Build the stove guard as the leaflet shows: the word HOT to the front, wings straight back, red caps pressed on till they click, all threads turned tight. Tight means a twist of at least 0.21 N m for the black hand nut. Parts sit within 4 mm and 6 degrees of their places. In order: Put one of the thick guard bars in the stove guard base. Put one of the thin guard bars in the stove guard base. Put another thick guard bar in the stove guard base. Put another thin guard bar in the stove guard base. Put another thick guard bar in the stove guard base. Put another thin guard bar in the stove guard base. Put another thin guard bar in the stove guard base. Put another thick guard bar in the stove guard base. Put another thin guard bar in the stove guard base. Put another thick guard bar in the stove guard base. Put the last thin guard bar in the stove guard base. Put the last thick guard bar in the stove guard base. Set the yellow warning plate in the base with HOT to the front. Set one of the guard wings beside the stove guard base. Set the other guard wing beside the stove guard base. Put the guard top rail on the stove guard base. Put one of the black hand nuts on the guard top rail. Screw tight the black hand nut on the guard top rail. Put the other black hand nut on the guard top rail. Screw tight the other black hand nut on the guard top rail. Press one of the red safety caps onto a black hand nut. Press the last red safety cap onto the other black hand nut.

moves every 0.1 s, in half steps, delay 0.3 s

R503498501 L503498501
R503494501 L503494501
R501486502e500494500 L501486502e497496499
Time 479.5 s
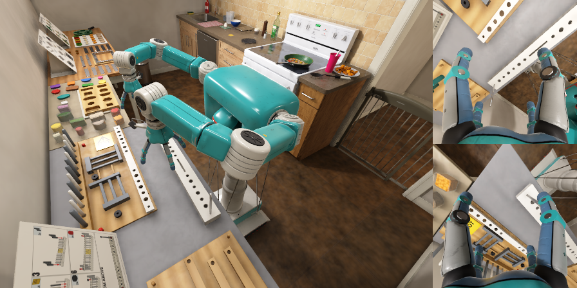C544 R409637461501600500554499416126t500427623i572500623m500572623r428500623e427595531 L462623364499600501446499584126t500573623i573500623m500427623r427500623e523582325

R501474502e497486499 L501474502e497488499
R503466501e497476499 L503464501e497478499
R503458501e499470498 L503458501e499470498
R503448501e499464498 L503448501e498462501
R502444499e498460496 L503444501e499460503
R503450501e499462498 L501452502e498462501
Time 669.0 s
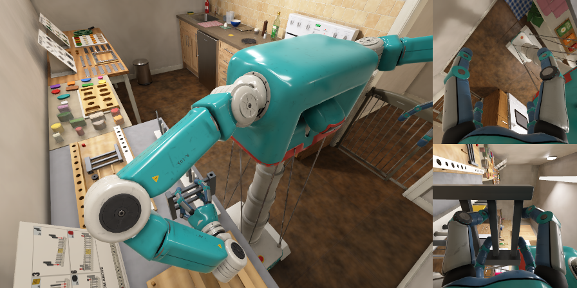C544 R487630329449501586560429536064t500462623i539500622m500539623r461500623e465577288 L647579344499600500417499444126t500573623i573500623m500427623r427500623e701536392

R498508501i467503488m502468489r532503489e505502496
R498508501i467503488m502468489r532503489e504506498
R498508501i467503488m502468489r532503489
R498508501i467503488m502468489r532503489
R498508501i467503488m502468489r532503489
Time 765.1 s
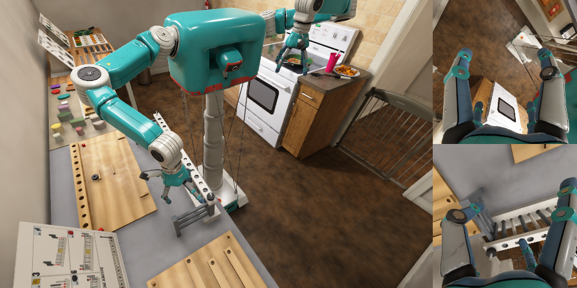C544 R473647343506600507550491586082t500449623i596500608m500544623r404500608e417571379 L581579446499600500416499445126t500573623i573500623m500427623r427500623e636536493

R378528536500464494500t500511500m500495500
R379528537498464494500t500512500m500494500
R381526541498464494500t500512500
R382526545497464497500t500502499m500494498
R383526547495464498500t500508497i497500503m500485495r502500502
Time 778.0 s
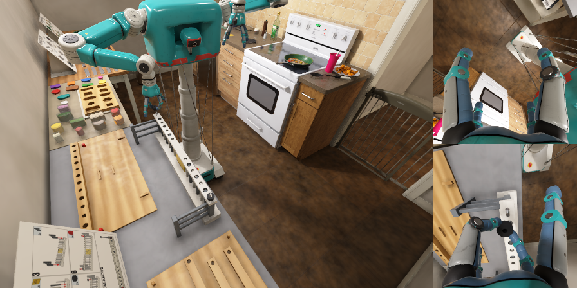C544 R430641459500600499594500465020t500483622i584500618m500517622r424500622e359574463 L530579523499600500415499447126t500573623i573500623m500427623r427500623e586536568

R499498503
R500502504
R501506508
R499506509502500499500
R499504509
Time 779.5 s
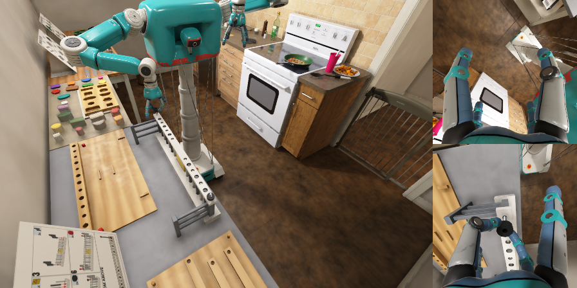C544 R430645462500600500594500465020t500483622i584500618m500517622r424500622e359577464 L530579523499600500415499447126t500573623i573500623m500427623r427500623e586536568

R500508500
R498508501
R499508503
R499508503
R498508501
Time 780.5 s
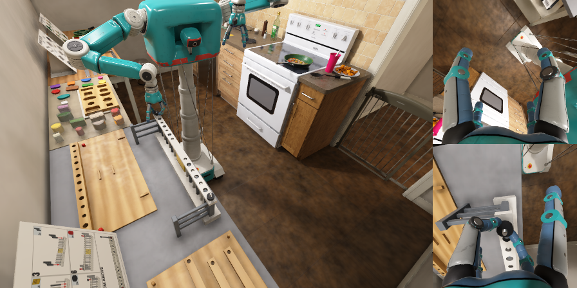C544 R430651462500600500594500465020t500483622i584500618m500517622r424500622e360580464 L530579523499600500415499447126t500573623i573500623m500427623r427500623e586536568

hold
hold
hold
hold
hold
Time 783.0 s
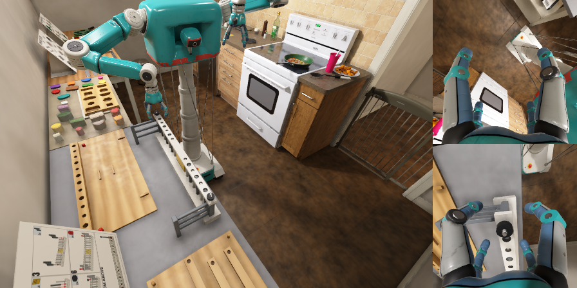C544 R430651462500600500594500465089t500446623i548500623m500548623r452500623e360580464 L530579523499600500415499447126t500573623i573500623m500427623r427500623e586536568

Rt500509500i488500500m500488500r512500500
Rt500512500i495500500m500495500r505500500
Rt500512500i495500500m500495500r505500500
Rt500513500i496500500m500496500r504500500
Rt500503499i492500498m500492498r508500498
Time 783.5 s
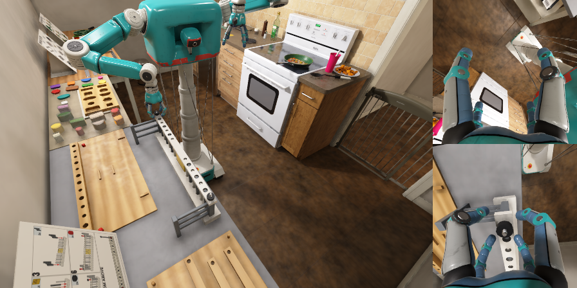C544 R430651462500600500594500465059t500459623i531500623m500531623r469500623e360580464 L530579523499600500415499447126t500573623i573500623m500427623r427500623e586536568

Rt500503500i498500500m500498500r502500500
Rt500505498i495500498m500495498r505500498
Rt500511497i489500496m500489496r511500496
R499496503t500501500i499500500m500499500r501500500
Ri505500502m500505502r495500502
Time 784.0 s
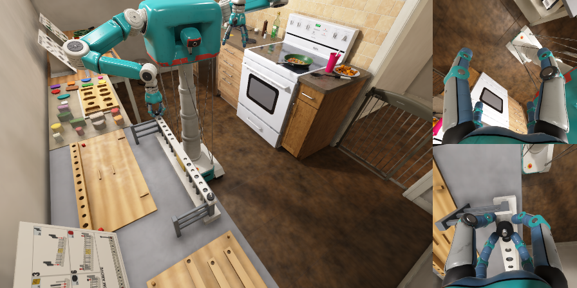C544 R430651462500600500594500465038t500472623i524500622m500523622r477500622e360580464 L530579523499600500415499447126t500573623i573500623m500427623r427500623e586536568

R499494503t500496502i508500503m500508503r493500503
Ri505500501m500505501r495500501
Ri502500500m500502500r498500500
hold
hold
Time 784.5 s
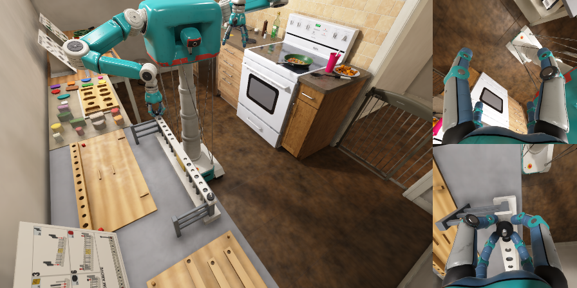C544 R430651462500600500594500465035t500475623i524500623m500524623r477500623e360580464 L530579523499600500415499447126t500573623i573500623m500427623r427500623e586536568

Rt500505500i492500500m500495500r505500500
Ri490500500m500490500
Rt500505500i495500500m500495500r505500500
Rt500505500i495500500m500495500r505500500
Rt500505500m500496500r505500500
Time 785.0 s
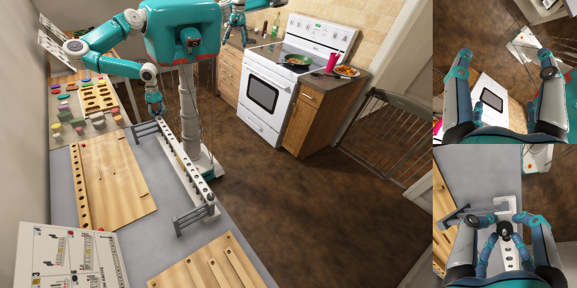C544 R430651462500600500594500465035t500476623i524500623m500525623r475500623e360580464 L530579523499600500415499447126t500573623i573500623m500427623r427500623e586536568

Rt500503499i494500498m500494498r505500498
Rt500509495i485500492m500485492r514500493
Rt500514492i479500488m500479488r520500489
Rt500511494i482500490m500482490r517500491
Ri483500491m500483491
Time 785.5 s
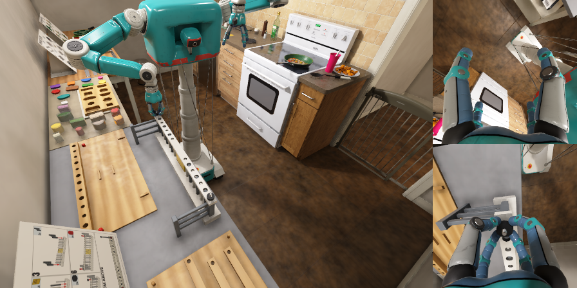C544 R430650462500600500594500465023t500482624i518500624m500519624r481500624e360580464 L530579523499600500415499447126t500573623i573500623m500427623r427500623e586536568

Rt500511494m500482490
Ri482500490r517500491
hold
R498498501500506500500t500512493i481500489m500481489r518500490
R498500501500518500500
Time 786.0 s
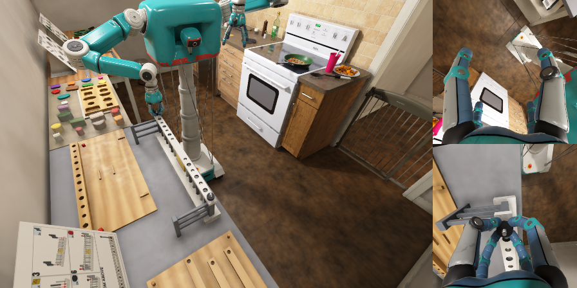C544 R430651462500600500594500465021t500483623i516500623m500517623r482500623e360580464 L530579523499600500415499447126t500573623i573500623m500427623r427500623e586536568

R498500501499544498500m500480489r519500490
R499500503497578499500t500514493i479500488m500479488r520500489
R499500503500596500500t500515492i478500486m500477486r522500487
R499498503500602500500i477500486
R499498503500604500500
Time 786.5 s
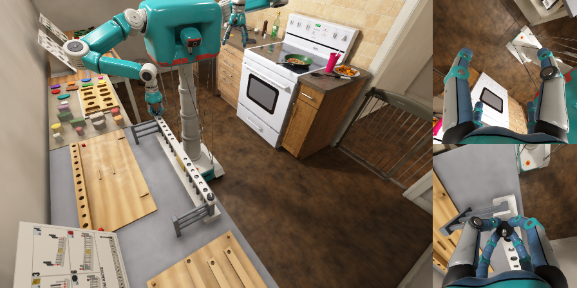C544 R430651462500600500589500455020t500483622i516500622m500517622r482500622e359581465 L530579523499600500415499447126t500573623i573500623m500427623r427500623e586536568

R499498503500604500500
R499498503499604498500
R499498503499604498500
R497498503500604500500
R499498503500604500500
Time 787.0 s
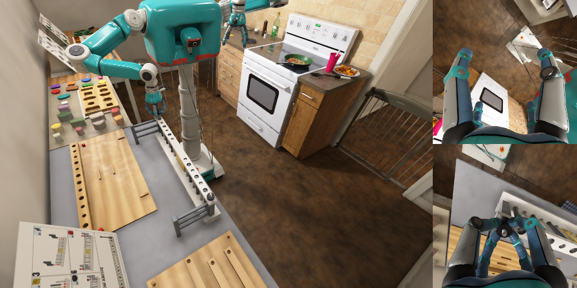C544 R430651462500600500509500400020t500483622i516500622m500517622r482500622e359586466 L530579523499600500415499447126t500573623i573500623m500427623r427500623e586536568

R500498504500604500500
R498498505499604498500
R500498504499602498500
R500498504500604500500
R500498504500604500500e502534516
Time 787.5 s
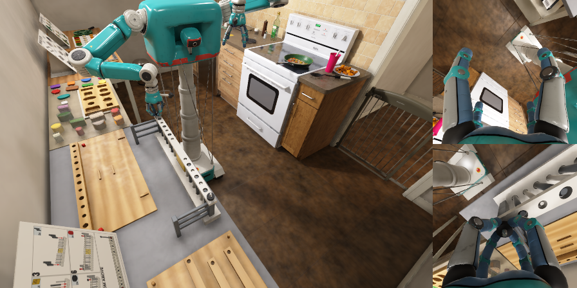C544 R430651462500600500422500438020t500483622i516500622m500517622r483500622e358591469 L530579523499600500415499447126t500573623i573500623m500427623r427500623e586536568

R500498504500604500500
R500498506500604500500
R500498506498604501500
R500498506500604500500
R500498504499604498500
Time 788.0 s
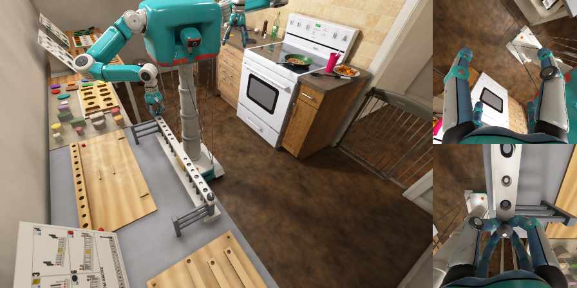C544 R430651462500600500405500530020t500483622i516500622m500517622r483500622e358599473 L530579523499600500415499447126t500573623i573500623m500427623r427500623e586536568

R502498504500602500500e504516509
R502498504500604500500e503504501
R502498504498604501500e503504501
R502498504498604501500e500502500
R502498504499604498500e500500500
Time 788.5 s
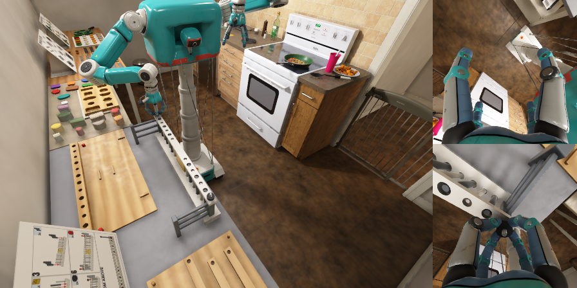C544 R430651462501600500464500593020t500483622i516500622m500516622r483500622e359606477 L530579523499600500415499447126t500573623i573500623m500427623r427500623e586536568

R502498504499604498500e499498498
R502498504500602500500
R502498504500602500500
R500498504500580500500
R499498503500540500500
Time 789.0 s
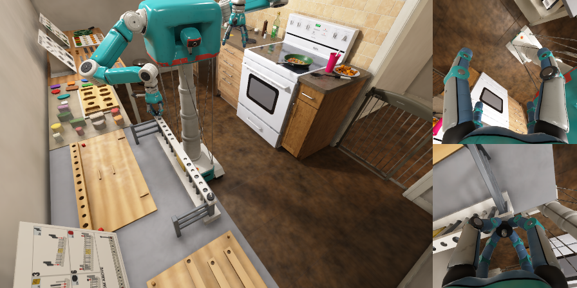C544 R430651462500600500565500576020t500483622i516500622m500516622r483500622e359606477 L530579523499600500415499447126t500573623i573500623m500427623r427500623e586536568

hold
hold
R499498503500494500500t500512494i482499490m500482490r518499491
R499498503500484500500t500504498i493500497m500493497r506500497
R499498503500446500500t500499500i501500500m500501500r499500500
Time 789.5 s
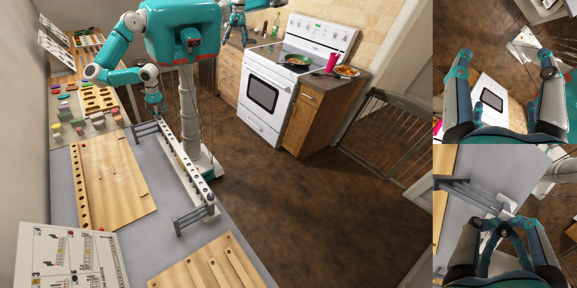C544 R430651462500600500596500529020t500483622i516500622m500517622r482500622e361610480 L530579523499600500415499447126t500573623i573500623m500427623r427500623e586536568

R501498502500408500500t500498500i502500500m500502500r498500500
R501498502500390500500t500497500i503500500m500503500r498500500
R501498502502388499500t500496500i504500500m500504500r497500500
R500496500502388499500t500495500i507500500m500505500r496500500
R500496500500388500500t500496500
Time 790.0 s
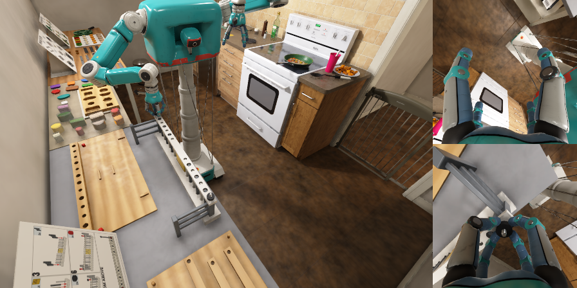C544 R430651462500600500577500564024t500481622i518500623m500518623r480500623e360606477 L530579523499600500415499447126t500573623i573500623m500427623r427500623e586536568

R498496501500386500500t500498500m500503500
R498498501500386500500
R498498501500388500500
R498496501500388500500m500501501
R500496500500386500500
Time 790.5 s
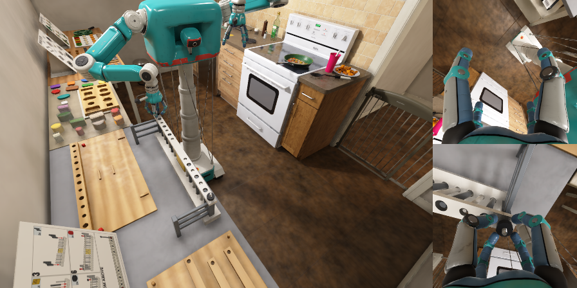C544 R430651462500600500481500598035t500475623i525500623m500524623r476500623e358597471 L530579523499600500415499447126t500573623i573500623m500427623r427500623e586536568

R500498500500386500500
R499498503501388502500
R499496503501388502500
R500498500502388499500
R500498500502388499500
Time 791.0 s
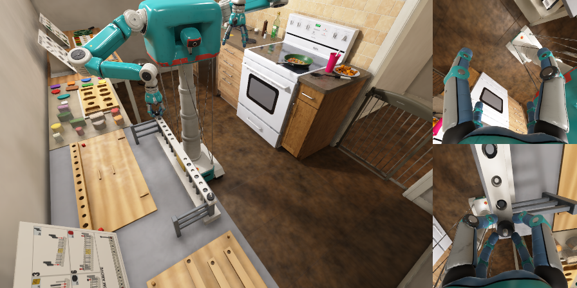C544 R430651462500600500405500530037t500475623i525500623m500525623r475500623e358589468 L530579523499600500415499447126t500573623i573500623m500427623r427500623e586536568

R500496500500388500500
R499496503500386500500
R499498503501388502500
R498498501501388502500
R500498500500386500500
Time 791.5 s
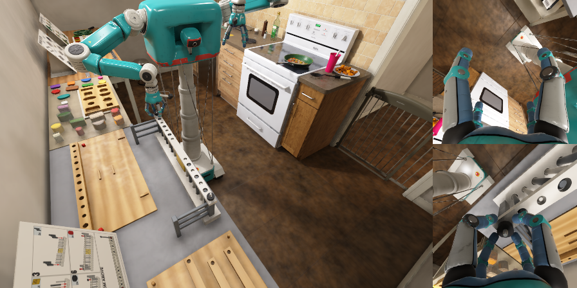C544 R430651462500600500427500431037t500475623i525500623m500525624r475500623e359583465 L530579523499600500415499447126t500573623i573500623m500427623r427500623e586536568

R500498500500386500500
R498498501501388502500
R498496501501388502500
R498496501500386500500
R499498503502394499500
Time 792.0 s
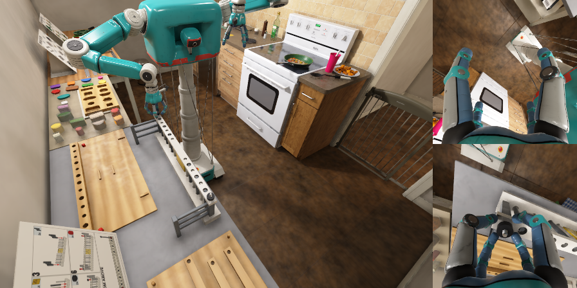C544 R430651462500600500526500403037t500475623i525500623m500525624r475500623e360579463 L530579523499600500415499447126t500573623i573500623m500427623r427500623e586536568

R501498502501436502500
R501498502500478500500
R501498502500496500500
hold
Rt500503501i497500501m500495500r503500501
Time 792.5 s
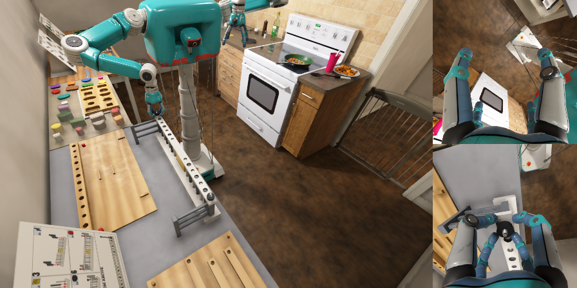C544 R430651462500600500591500459037t500475623i525500623m500525624r475500623e361575462 L530579523499600500415499447126t500573623i573500623m500427623r427500623e586536568

R498496501500502500500t500510501i490500501m500494500r509500501
R498496501500506500500t500505500m500494499r505500500
R499498503500510500500t500506500i494500500m500494500r506500500
R499498503500520500500t500503498i497500498m500496498r504500498
R500498500499554498500t500507497i492500495m500491496r510500495
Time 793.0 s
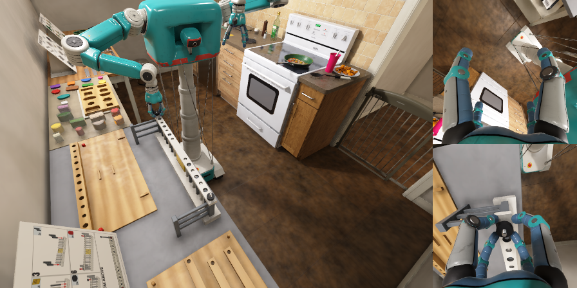C544 R430651462500600500593500463033t500476623i524500623m500523624r476500623e361575462 L530579523499600500415499447126t500573623i573500623m500427623r427500623e586536568

R501498502499590498500t500509495i488500493m500488493r513500493
R499496503500606500500m500488495
R499496503500608500500t500510495i487500493m500487493r514500493
R501496502499608498500t500510495i485500492m500485492r516500492
R499496503497608499500t500511495m500484492
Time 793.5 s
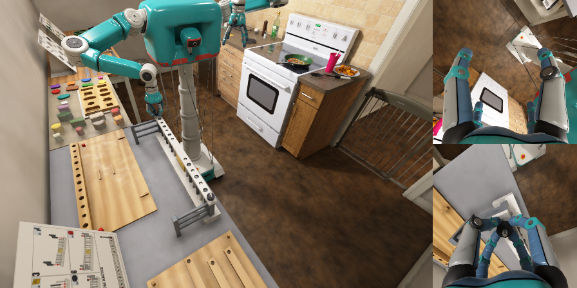C544 R430651462500600500570500428022t500482623i518500623m500518622r482500623e360577463 L530579523499600500415499447126t500573623i573500623m500427623r427500623e586536568

R499496503497608499500r517500492
R499496503500608500500i485500492e500512504
R499496503500608500500
R499496503499608498500r516500492
R499496503499608498500
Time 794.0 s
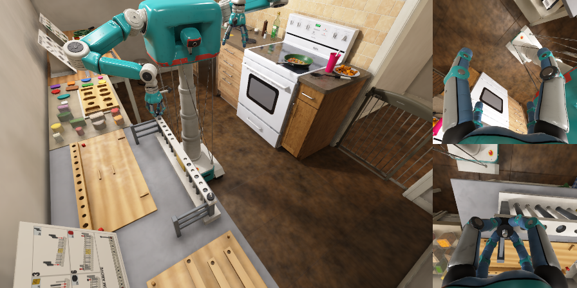C544 R430651462500600500475500403021t500483622i517500622m500518622r482500622e359582465 L530579523499600500415499447126t500573623i573500623m500427623r427500623e586536568

R499496503499610498500i485500493
R499496503498608501500t500512494i483500491m500482491r518500491
R499496503498608501500t500514493i481500490m500480490r520500489
R499496503500608500500t500515492i479500488m500478488r522500488
R499496503499608498500t500513493i482500490m500482490r518500490
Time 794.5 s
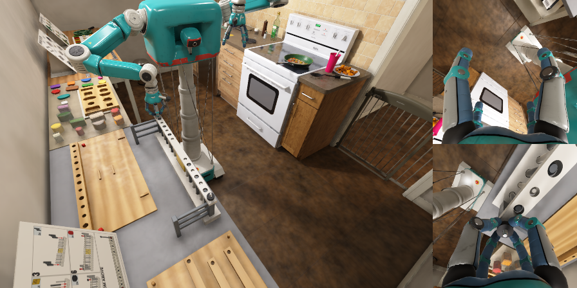C544 R430651462501600500408501461021t500483623i517500622m500518622r483500623e359586467 L530579523499600500415499447126t500573623i573500623m500427623r427500623e586536568

R499496503497610499500t500511494i485500492m500485492r515500492
R499496503498608501500t500510495i486500493m500486493r514500493
R500496504500608500500t500512494i484500492m500484492r516500492
R500494504500608500500t500513493i482500490m500482490r519500490
R500496504500608500500t500512494i484500492m500484492r517500492
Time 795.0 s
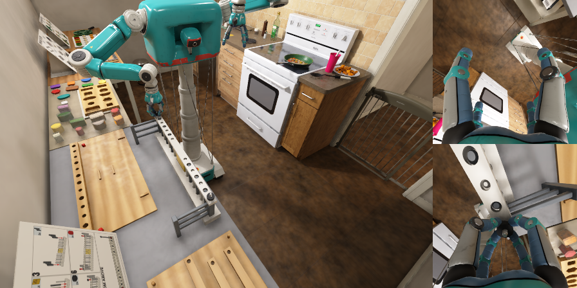C544 R430651462501600500426501567021t500483623i517500622m500517622r483500622e358592470 L530579523499600500415499447126t500573623i573500623m500427623r427500623e586536568

R500496504500608500500t500513493i482499490m500482490r519499490
R500494504499608498500t500515492i480499489m500480488r521499488
R500496504500608500500i480499489r521499488
R500496504500608500500i480499489r521499488
R500494504498608501500i480499489m500480489r521499488e509530516
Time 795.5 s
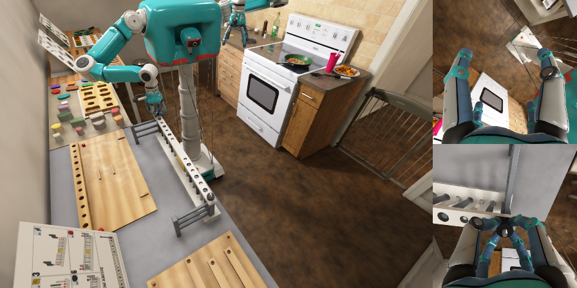C544 R430651462500600500509500600021t500483623i517500622m500517622r483500623e359600473 L530579522499600500415499447126t500573623i573500623m500427623r427500623e586536568

R500494504498608501500
R500494504500602500500
R500494504500562500500
R500494504500522500500i481499490r521499488
hold
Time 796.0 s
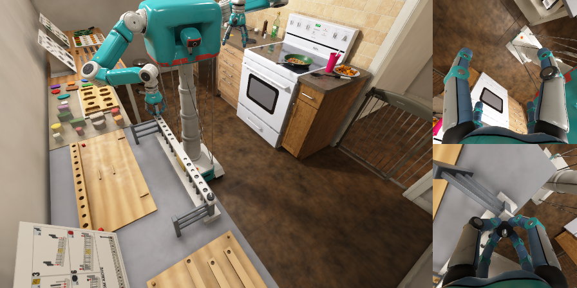C544 R430651462500600500590500543021t500483623i517500622m500517622r483500623e360609479 L530579522499600500415499447126t500573623i573500623m500427623r427500623e586536568

hold
R500494504500494500500t500511495i485499493m500485493r516499492
R500492504500482500500t500504499i495500498m500495498r506500498
R500492504500446500500t500499500i501500500m500501500r499500500
R500494504500408500500t500498500i502500500m500502500r498500500
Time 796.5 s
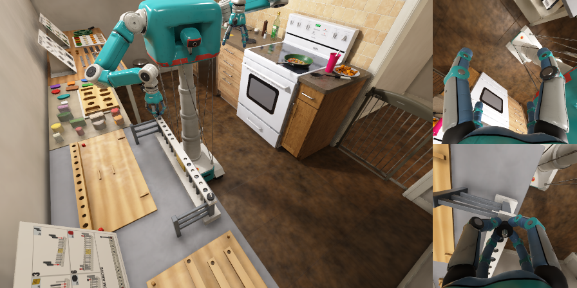C544 R430651462500600500600500506021t500483623i517500622m500517622r483500623e362612481 L530579522499600500415499447126t500573623i573500623m500427623r427500623e586536568

R501494502500392500500t500497499i503500499m500503499r498500499
R501496502502392499500t500496500i505500500m500504500r497500500
R500498500502390499500t500495499i506500500m500505500r496500499
R498498501500392500500t500496500m500504501r496500500
R498498501500392500500
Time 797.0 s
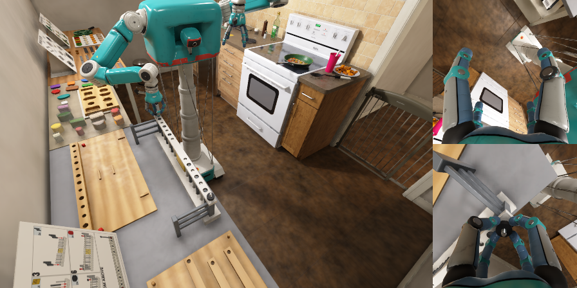C544 R430651462500600500585500552025t500481623i518500623m500519623r479500624e360606476 L530579523499600500415499447126t500573623i573500623m500427623r427500623e586536568

R499496503500392500500
R500496500500392500500m500501500
R500498500500392500500
R498498501500392500500
R498496501501390502500
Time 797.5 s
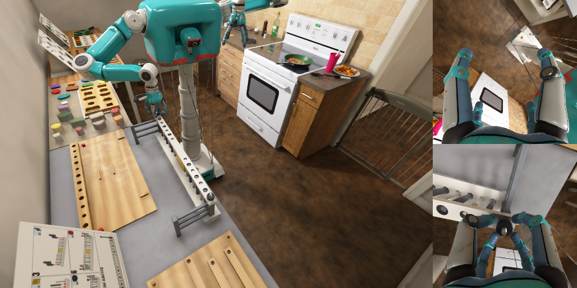C544 R430651463500600500489500599036t500475623i524500623m500524623r475500623e358596471 L530579523499600500415499447126t500573623i573500623m500427623r427500623e586536568

R498496501501390502500
R499498503500392500500
R501498502500392500500
R500498500500390500500
R498496501502392499500
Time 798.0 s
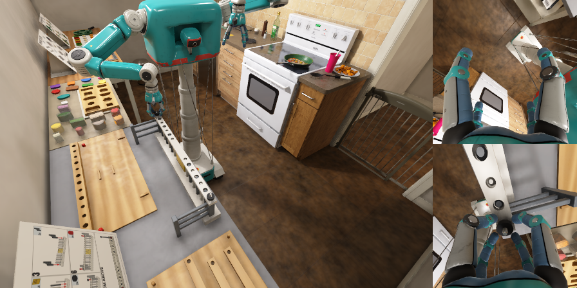C544 R430651462500600500409500541037t500475623i525500623m500525623r475500623e358589468 L530579523499600500415499447126t500573623i573500623m500427623r427500623e586536568

R498496501503392501500
R499498503501390502500
R500498500500390500500
R500496500500392500500
R498496501500390500500
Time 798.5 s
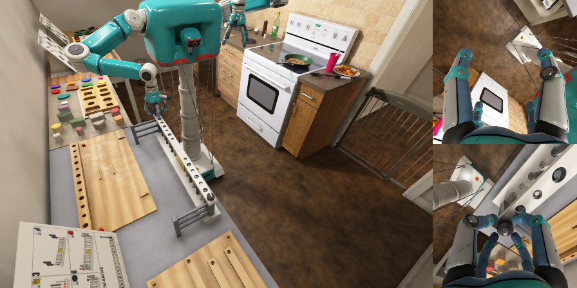C544 R430651462500600500412500452037t500475623i525500623m500525623r475500623e359584465 L530579523499600500415499447126t500573623i573500623m500427623r427500623e586536568

R499498503500390500500
R501498502501392502500
R500498500501392502500
R498498501501390502500
R498496501500390500500
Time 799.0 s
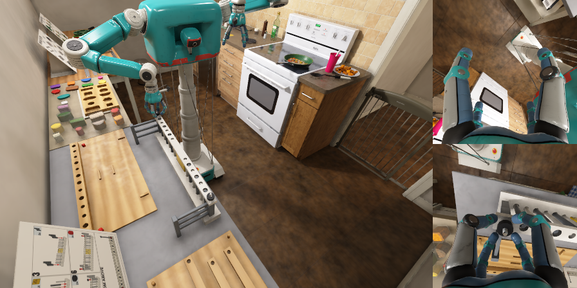C544 R430651463500600500508500400037t500475623i525500623m500525623r475500623e360579464 L530579523499600500415499447126t500573623i573500623m500427623r427500623e586536568

R501496502502398499500
R499498503501438502500
R498498501500480500500
R501498502500496500500
hold
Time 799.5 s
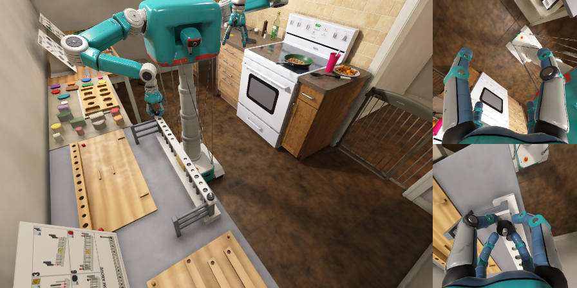C544 R430651462501600500584499446037t500475623i525500623m500525623r475500623e361575462 L530579523499600500415499447126t500573623i573500623m500427623r427500623e586536568

hold
R498496501500504500500t500504500i497500500m500496500r504500500
R498496501500506500500t500510500i491500500
R498498501500510500500t500505500i496500500m500496500r505500500
R501498502500520500500t500505500i496500500m500495500r505500500
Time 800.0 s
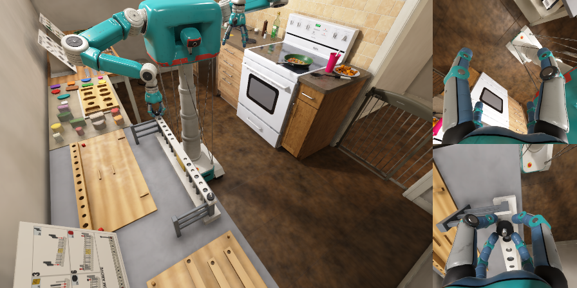C544 R430651463500600500593500462037t500475623i525500623m500525623r475500623e361575462 L530579523499600500415499447126t500573623i573500623m500427623r427500623e586536568

R501498502499554498500t500503500i496500500r505500500
R498498501499590498500t500501500m500495500r505500500
R499498503500606500500t500505498i495500498m500495498r506500498
R501498502500608500500t500512494i485500492m500485492r515500492
R499498503499608498500m500485492
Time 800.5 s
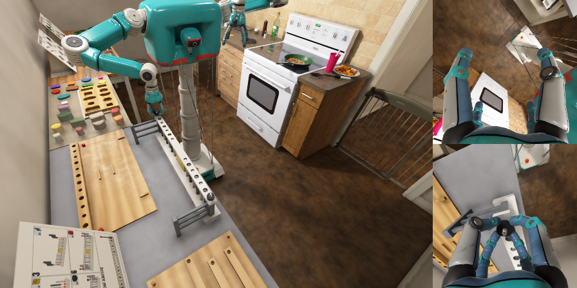C544 R430651462500600500582500443024t500482624i519500623m500519623r481500623e361576462 L530579523499600500415499447126t500573623i573500623m500427623r427500623e586536568

R499498503497608499500t500509495i488500493m500487493r513500493
R499496503500608500500i488500494m500488494r512500494
R499496503500608500500
R499496503499608498500t500510495i486500493m500486493r514500493
R499496503497608499500t500512494i483500491m500482491r517500491e498510505
